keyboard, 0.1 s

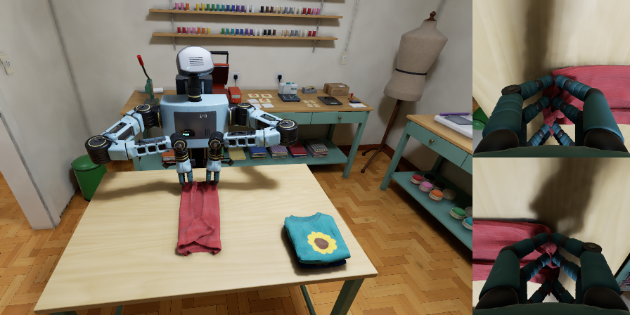R -204 743 957, 11 99 1, -13 0 99, 0, tips 18 -10 128, 19 6 127, -19 8 128, -19 -8 128. L -91 743 972, -11 99 -2, 13 0 -99, 0, tips 18 11 128, 19 -5 127, -19 -8 128, -19 7 128. Base. Camera 788, 2 53 85, 100 -4 0

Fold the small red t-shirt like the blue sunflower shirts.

R> r9 s4 x1 L> r9 s4 x1
